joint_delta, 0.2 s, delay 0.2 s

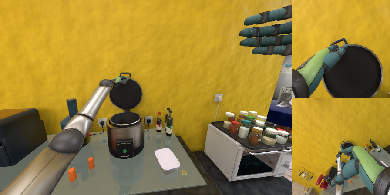R joints 92 34 -4 120 85 -87 118, 319 -124 1581, 0 100 -1, 100 1 8, 96, tips 15 -12 123, 21 106 124, 4 106 125, -13 107 122, -28 104 102. L joints 92 21 -29 36 28 -35 17, 883 358 1393, 78 -6 -62, -62 -22 -76, 36, tips 69 -88 87, 31 -134 106, 5 -143 112, -21 -133 108, -45 -108 97. Camera 141 19 1503, 95 19 -24, 20 -98 0

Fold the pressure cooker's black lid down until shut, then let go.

R499500500499499501498500 L494499499499504491498482t500500500i500515510m500517510r501512508
